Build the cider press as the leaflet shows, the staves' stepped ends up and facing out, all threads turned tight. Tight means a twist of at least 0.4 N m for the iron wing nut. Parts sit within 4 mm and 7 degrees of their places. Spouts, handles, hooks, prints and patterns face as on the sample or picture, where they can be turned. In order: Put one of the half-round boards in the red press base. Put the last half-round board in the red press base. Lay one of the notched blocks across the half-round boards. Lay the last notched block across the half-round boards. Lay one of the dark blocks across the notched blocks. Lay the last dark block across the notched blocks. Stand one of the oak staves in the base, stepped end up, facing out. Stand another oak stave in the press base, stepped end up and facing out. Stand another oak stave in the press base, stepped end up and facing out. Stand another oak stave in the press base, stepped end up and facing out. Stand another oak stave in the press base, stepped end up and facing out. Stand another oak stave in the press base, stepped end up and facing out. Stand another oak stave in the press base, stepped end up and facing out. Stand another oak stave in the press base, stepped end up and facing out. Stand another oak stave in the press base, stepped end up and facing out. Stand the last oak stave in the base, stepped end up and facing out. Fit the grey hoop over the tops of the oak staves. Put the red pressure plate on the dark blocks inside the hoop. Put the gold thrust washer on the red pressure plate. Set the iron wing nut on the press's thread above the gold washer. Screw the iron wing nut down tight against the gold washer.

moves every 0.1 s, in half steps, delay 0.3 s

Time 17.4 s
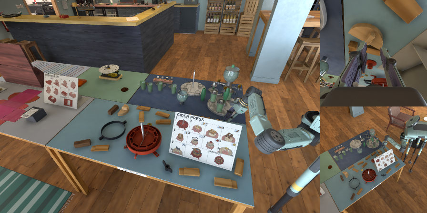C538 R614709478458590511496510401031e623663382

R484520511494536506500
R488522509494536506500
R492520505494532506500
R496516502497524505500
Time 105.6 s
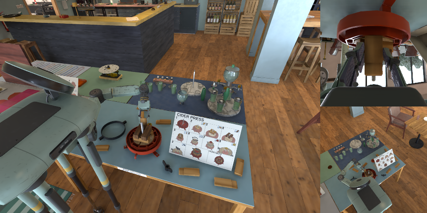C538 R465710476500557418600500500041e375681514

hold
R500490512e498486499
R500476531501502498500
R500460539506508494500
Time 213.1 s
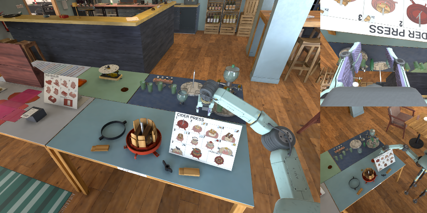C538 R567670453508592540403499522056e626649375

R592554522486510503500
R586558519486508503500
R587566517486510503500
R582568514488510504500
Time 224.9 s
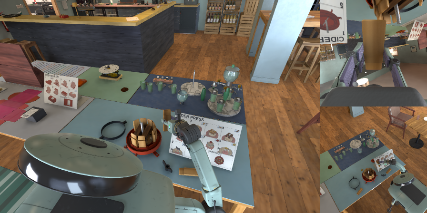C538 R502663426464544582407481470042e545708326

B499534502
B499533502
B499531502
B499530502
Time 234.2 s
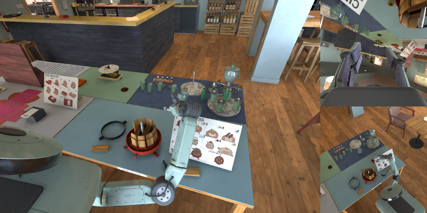C538 R511640449466538586414524455056e500682343

R537246466588500555500e482484580
R560266438586498563500e478486580
R585314425578494568500e474490578
R609354423572490574500e468490581
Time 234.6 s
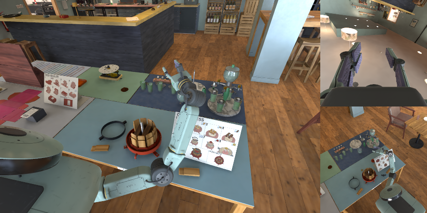C538 R514582450466468588406517470056e496676361

R626404433564486576500e465490577
R632450451556484573500e466492568
R630488473548484571500e467494562
R615516495536484564500e467498555
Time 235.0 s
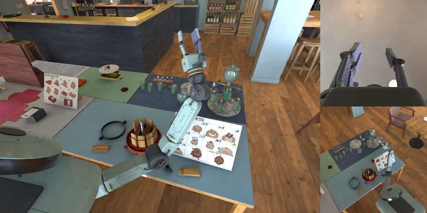C538 R536550434491418557408484463056e490671377

R597530509528484554500
R575534515522486546500
R554532519514490534500
R533524515508494521500
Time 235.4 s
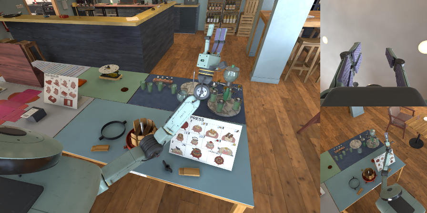C538 R561551432526410534428458445056e484669388

R515510507
hold
R500500500501500503500
hold
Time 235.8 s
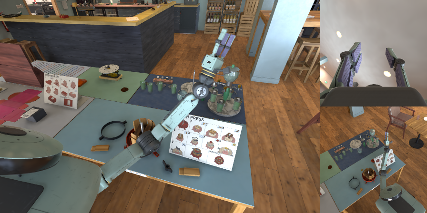C538 R569556435540413529439451438056e481669391

hold
R499498497
R498490487505500503500
R496482472514500508500e483494520
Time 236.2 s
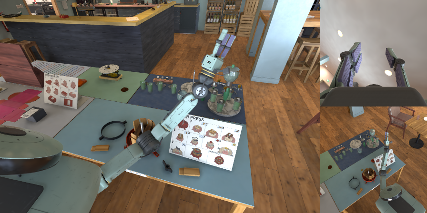C538 R569556435541413529440451437056e481669391

R495476455521500515500e472494532
R499482436528500524500e470496538
R509496412537500532500
R522524394545500541500
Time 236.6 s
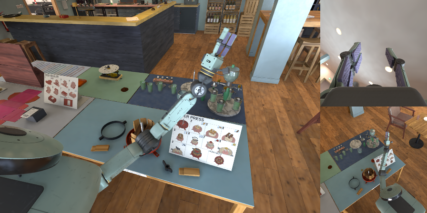C538 R568553429546414521443453433056e478668395

R535566383551500551500
R547620383554500562500e420492567
R554682390556498573500e415496563
R547742409556498582500e407492561
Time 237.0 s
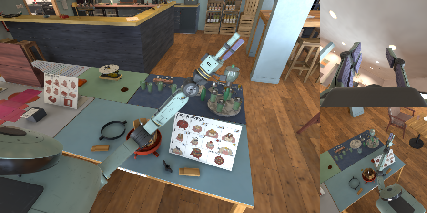C538 R572558408570428497456461419056e468668405

R525792438554498588500e402490555
R492830470550498595500e401494548
R455846497545500597500e406496539
R414842516537500597500e409496532
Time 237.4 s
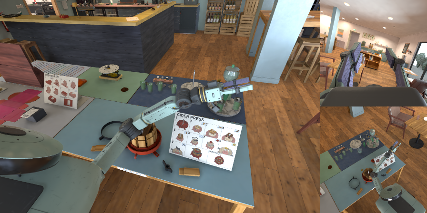C538 R582615388598492480479479405056e449667417

R379808527528502589500e418498523
R357768528522502583500e424496517
R350722524516502575500e437494511
R360672516510502562500e449496507
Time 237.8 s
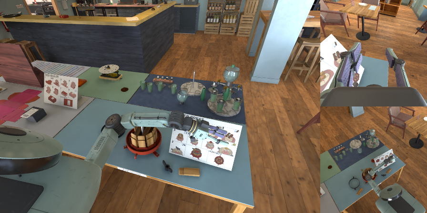C538 R565678391584552486489492401056e429668425

R389618510505502545500e463496503
R424574506504502533500e478496501
R467530504501502517500e496496500
R492508502
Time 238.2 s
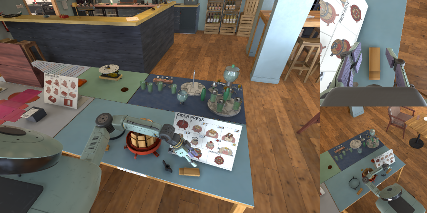C538 R536716395554584490490495401056e417668427

hold
hold
R501496498
R505484496503500499500
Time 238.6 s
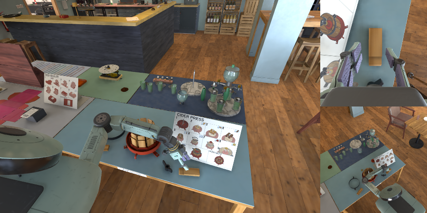C538 R532720395547588490490495401056e416667427

R507476492504500500500
R512496488506500501500
R513528487506500501500
R510544492504500500500
R505540496503500499500e510504499
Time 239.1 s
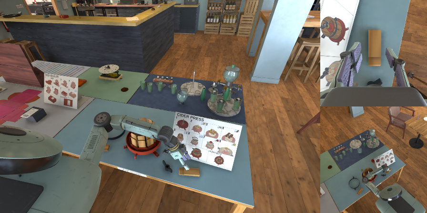C538 R533717394547588492490497401056e418665426

R501522498e503500499
R500506500
hold
hold
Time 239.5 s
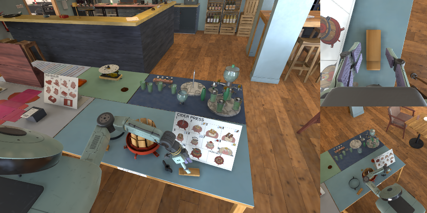C538 R535725392547588495490500401056e421666426

R498524499
R498546499
R500544500
R500528500
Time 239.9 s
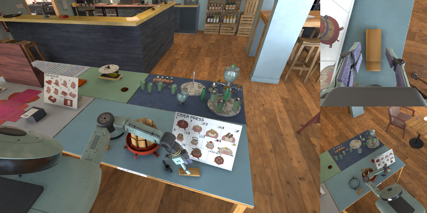C538 R535726393547588495490500401056e421667426

R500514500
hold
hold
R500498500500500500460
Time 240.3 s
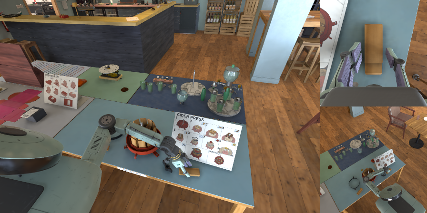C538 R534734392547588495490500401056e421671427

R500500500500498500460
R500502500500498500460
R500502500500500500460
R500500500500500500460
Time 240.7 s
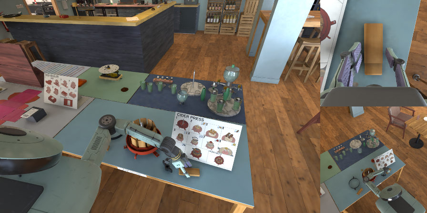C538 R534734392547588495490500400051e421671427

R500500500500500500490
R500500500500500500490
R500500500500500500490
hold
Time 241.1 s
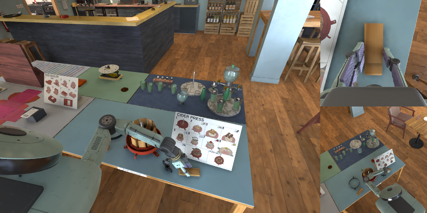C538 R534734393547588496490500400042e421671427

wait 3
R499480497497496501500e499484497
R497462493492490502500e498476496
R490456485486482503500
R484460476480474502500
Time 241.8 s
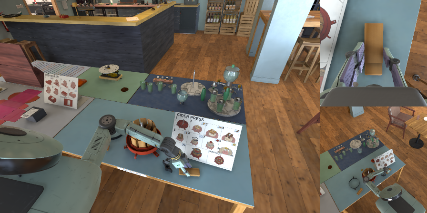C538 R534734392547588495491500400042e421670427

R479466473478470501500
R474470473478470501500
R469472474477470503500e472484500
R462474477477470503500
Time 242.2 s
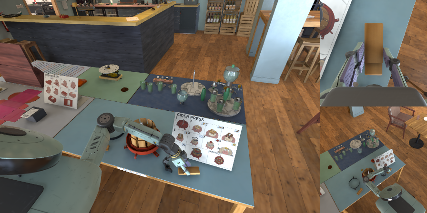C538 R532725388547588492507488401042e419667426

R457474481477470503500
R453476486477470503500
R447474491476472504500
R439474496475472503500e430500496
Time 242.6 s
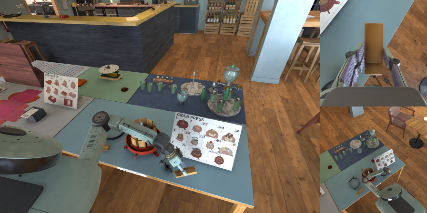C538 R525719383548587489529473408042e411664426

R435476503475472503500e421500492
R433478507476472504500
R428476511475472503500
R425476516475472503500
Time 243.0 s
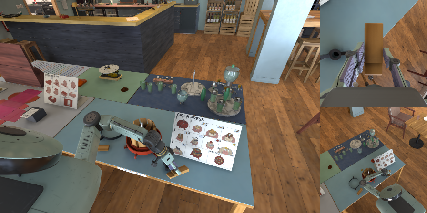C538 R512713382549586484549458423042e396664425

R423478519474474505500e404522473
R423480519474474505500e406524467
R423480524474474505500e409528462
R425482525474474505500e414530457
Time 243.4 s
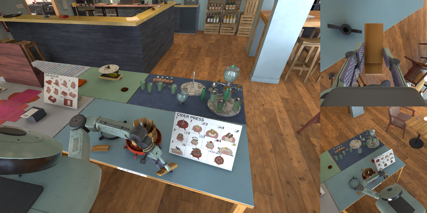C538 R497708384551584479564447444042e376668421

R425484527474474505500e417532452
R421484530474474505500e418534446
R423484531474474505500e426532444
R428486531474476505500e433528444
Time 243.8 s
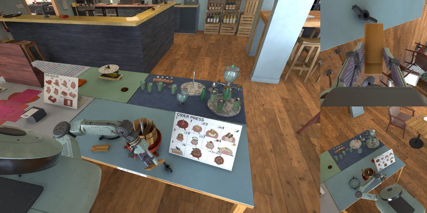C538 R478704390553580473576440474042e357674411

R428488531471476506500e441526443
R427488536471474506500e448522443
R429490537473474507500e452514443
R431492538474476505500
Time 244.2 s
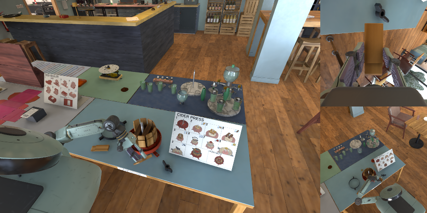C538 R463701395556576468580440497042e342681398

R432492539474476505500
R435492543473474507500
R443494545473474507500
R446496551474474505500e486492473
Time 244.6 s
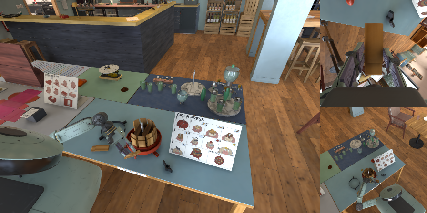C538 R448698403560571464580445526042e333685386

R453500558474474505500
R464500564474474505500
R476502574475474503500
R486502582475474503500
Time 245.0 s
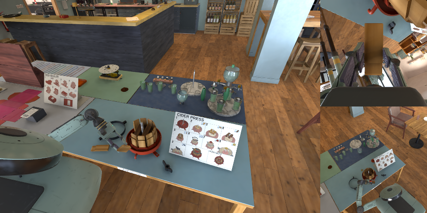C538 R435697413565566462574456551042e329684381

R499504591475472503500e522486537
R512506596476472502500e526488542
R522508595477472500500e535510551
R529510592475472499500e538528553
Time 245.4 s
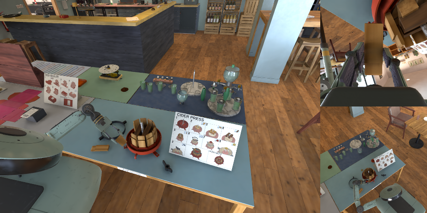C538 R430697430571560463563471572042e332683386

R531512577475472499500e532522540
R531512561475472499500e526530530
R528510538478474498500e517540517
R524512519483480497500e505532503
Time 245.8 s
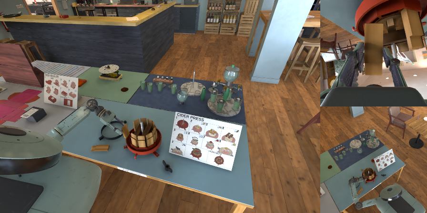C538 R435699450578553467547487587042e340686397

R513506505489488498500
hold
hold
hold
